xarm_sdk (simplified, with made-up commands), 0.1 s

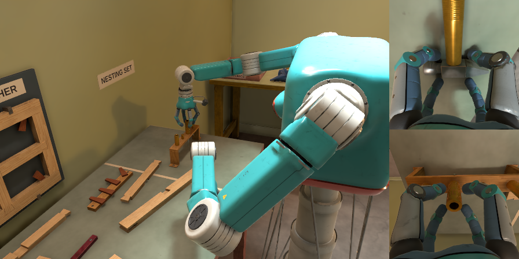R 555 -249 908, -1 -1 -100, 74 67 -1, 36, tips 0 -25 123, 25 0 123, 0 25 123, -25 0 123. L 342 132 800, 0 0 -100, -59 -81 0, 55, tips 0 35 123, 34 0 123, 0 -34 123, -34 0 123. Base. Camera 70 853 1482, 34 -83 -45, -93 -36 -4
right.set_servo_cartesian([554.9, -248.6, 907.7, -179.5, -0.1, 132.0])
right.set_gripper_position(245)
right.move_thumb(0.0, -25.0, 123.4)
right.move_index(24.7, 0.0, 122.9)
right.move_middle(0.0, 24.7, 122.9)
right.move_ring(-25.0, 0.0, 122.7)
left.set_servo_cartesian([341.5, 132.4, 800.0, -179.8, 0.2, -36.1])
left.set_gripper_position(374)
left.move_thumb(0.0, 34.6, 123.2)
left.move_index(34.2, 0.0, 122.9)
left.move_middle(0.0, -34.3, 122.9)
left.move_ring(-34.2, 0.0, 122.9)
base.move(0.0, 0.0, 0.0)

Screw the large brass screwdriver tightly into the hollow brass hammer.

right.set_servo_cartesian([554.8, -249.2, 906.9, -179.5, 0.0, 132.0])
right.set_gripper_position(248)
right.move_thumb(0.0, -25.1, 123.4)
right.move_index(25.2, 0.0, 122.8)
right.move_middle(0.0, 25.2, 122.8)
right.move_ring(-25.4, 0.0, 122.8)
left.set_servo_cartesian([341.5, 132.2, 796.9, -180.0, 0.1, -36.1])
left.set_gripper_position(379)
left.move_thumb(0.0, 35.2, 122.9)
left.move_middle(0.0, -34.2, 122.9)
